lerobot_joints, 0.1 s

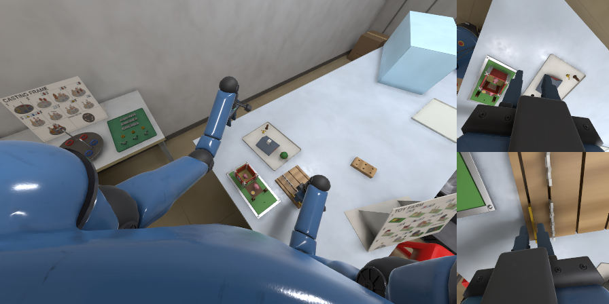R joints 16 -4 101 0 -97 -61, 401 -304 59, 0 0 -100, 72 -70 0, 18. L joints -8 39 81 0 -113 79, 653 130 294, 12 -2 -99, 94 -33 12, 36. Torso joints 731. Base. Camera 97 16 893, 51 12 -85, 23 -97 0
{"right_j1.pos": 15.6, "right_j2.pos": -3.9, "right_j3.pos": 100.8, "right_j4.pos": 0.2, "right_j5.pos": -96.8, "right_j6.pos": -61.2, "right_grip.pos": 19, "left_j1.pos": -8.4, "left_j2.pos": 39.4, "left_j3.pos": 80.6, "left_j4.pos": 0.1, "left_j5.pos": -113.1, "left_j6.pos": 79.3, "left_grip.pos": 39, "t1.pos": 731.4, "forward.pos": 0.0, "left.pos": 0.0, "turn_left.pos": 0.0}

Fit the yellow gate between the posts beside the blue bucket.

{"right_j1.pos": 15.6, "right_j2.pos": -3.6, "right_j3.pos": 98.5, "right_j4.pos": 0.2, "right_j5.pos": -94.8, "right_j6.pos": -61.2, "right_grip.pos": 19, "left_j1.pos": -8.4, "left_j2.pos": 39.4, "left_j3.pos": 80.5, "left_j4.pos": 0.1, "left_j5.pos": -113.0, "left_j6.pos": 79.3, "left_grip.pos": 39, "t1.pos": 731.4, "forward.pos": -0.1, "left.pos": -0.1, "turn_left.pos": 0.0}
